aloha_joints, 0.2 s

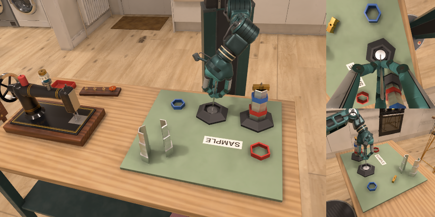R joints 10 2 102 -41 -86 -128, 384 -143 116, -12 -11 -99, -36 93 -6, 1, tips 0 -8 152, 8 5 153, -8 5 152. Torso joints 813. Base. Camera 1161 -284 713, -77 -5 -64, 3 99 -11
[0.168, 0.040, 1.782, -0.707, -1.506, -2.226, 0.01, 0.000, -0.008, 0.152, 0.008, 0.005, 0.153, -0.008, 0.005, 0.152, 0.813, 0.000, 0.000, 0.000]

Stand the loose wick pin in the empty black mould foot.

[0.183, 0.027, 1.801, -0.679, -1.490, -2.223, 0.00, 0.000, -0.005, 0.151, 0.003, 0.000, 0.150, -0.003, 0.002, 0.150, 0.813, 0.000, 0.000, 0.000]
